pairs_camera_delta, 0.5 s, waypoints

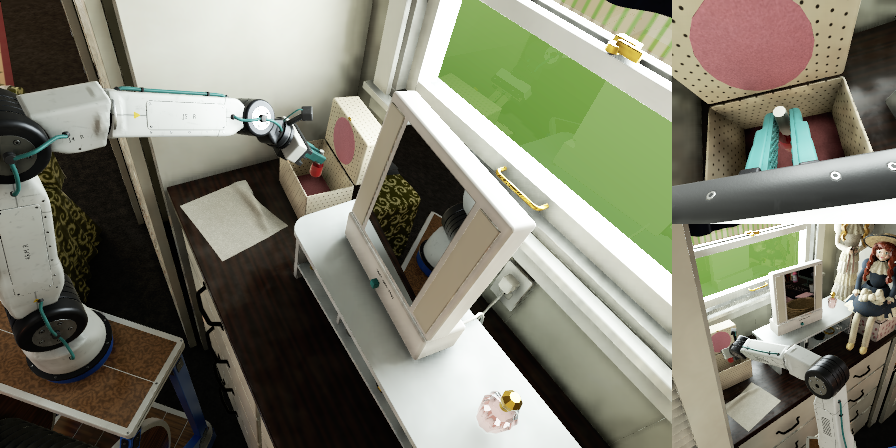R -44 -170 1090, 62 25 74, 39 72 -57, 13. Camera 1895, 11 -66 -75

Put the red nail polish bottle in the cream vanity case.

position x=+19 y=+39 z=+63 rotation rx=-1.6 ry=-2.7 rz=+2.1 grip=-13
